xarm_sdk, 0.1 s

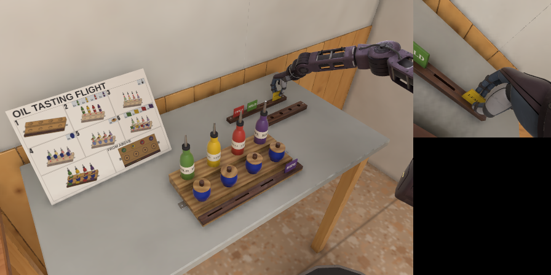R 665 -338 51, 0 0 -100, 97 -25 0, 17, tips 12 25 104, 20 54 105, 6 54 105, -8 34 55, -18 33 49. Base. Camera 140 679 766, 51 -55 -66, -73 -68 0
arm.set_servo_cartesian([665.4, -337.6, 50.5, -179.9, 0.0, 75.2])
arm.set_gripper_position(176)
arm.move_thumb(12.4, 24.8, 104.2)
arm.move_index(20.3, 53.9, 105.1)
arm.move_middle(5.6, 54.3, 105.3)
arm.move_ring(-8.2, 33.9, 55.5)
arm.move_little(-18.2, 32.7, 49.5)
base.move(0.0, 0.0, 0.0)

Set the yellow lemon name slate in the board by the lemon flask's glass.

arm.set_servo_cartesian([665.6, -337.6, 50.7, -179.9, 0.0, 75.2])
arm.set_gripper_position(122)
arm.move_thumb(12.4, 28.8, 104.2)
arm.move_index(20.3, 49.9, 105.1)
arm.move_middle(5.6, 49.3, 105.3)
arm.move_ring(-8.2, 33.9, 55.6)
arm.move_little(-18.0, 32.7, 49.5)
base.move(0.2, 0.0, 0.0)
